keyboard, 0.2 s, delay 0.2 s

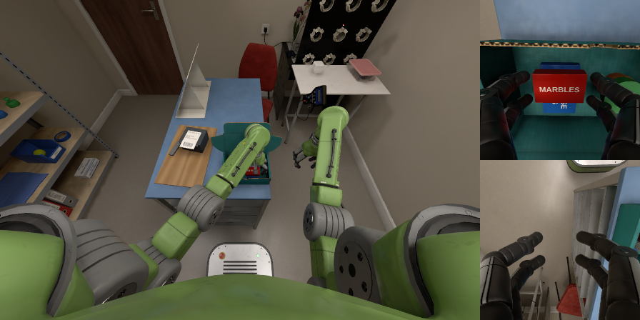R 286 600 370, 0 100 0, -100 0 0, 43, tips 18 -30 146, 18 30 146, -18 30 146, -18 -30 146. L 61 691 385, 0 100 0, -100 0 1, 80, tips 19 48 147, 18 -48 147, -18 -48 147, -18 47 147. Base. Head 0 57. Camera 1571, 0 84 54, 100 0 0

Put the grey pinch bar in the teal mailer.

R> x1 L> a18 r29 s1 q1 z27 thumb 0 10 0 index 0 -10 0 middle 0 -10 0 ring 0 10 0
